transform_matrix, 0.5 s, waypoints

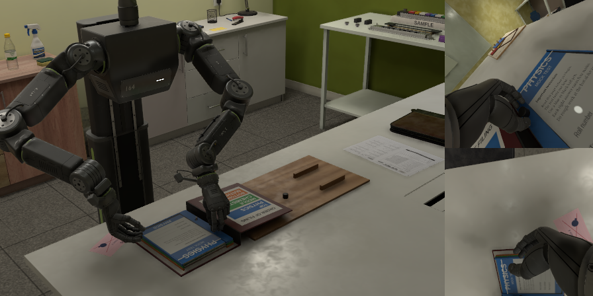R 539 -318 109, 70 61 -37, -28 -25 -93, 18, tips 12 24 105, 18 54 105, 4 55 105, -11 55 102, -23 57 92. L 556 -83 43, 0 0 -100, -97 24 0, 25, tips 13 -20 105, 21 -58 106, 5 -58 105, -9 -34 55, -18 -33 50. Base. Camera 1676 -951 920, -71 58 -41, 64 77 -3
right matrix: 0.661 -0.280 0.696 0.539 -0.750 -0.249 0.613 -0.318 0.001 -0.927 -0.375 0.109; gripper: 0.018; thumb: 0.012 0.024 0.105; index: 0.018 0.054 0.105; middle: 0.004 0.055 0.105; ring: -0.011 0.055 0.102; little: -0.023 0.057 0.092
left matrix: -0.243 -0.970 0.000 0.556 -0.970 0.243 0.003 -0.083 -0.003 0.001 -1.000 0.043; gripper: 0.025; thumb: 0.013 -0.020 0.105; index: 0.021 -0.058 0.106; middle: 0.005 -0.058 0.105; ring: -0.009 -0.034 0.055; little: -0.018 -0.033 0.050
base: 0.000 0.000 0.000

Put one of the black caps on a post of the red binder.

right matrix: 0.661 -0.281 0.695 0.539 -0.750 -0.249 0.613 -0.318 0.001 -0.927 -0.376 0.109; thumb: 0.012 0.023 0.104
left matrix: -0.242 -0.970 0.001 0.556 -0.970 0.242 0.001 -0.083 -0.001 -0.001 -1.000 0.041; gripper: 0.015; thumb: 0.013 -0.026 0.104; index: 0.020 -0.052 0.105; middle: 0.005 -0.054 0.105; little: -0.018 -0.034 0.049
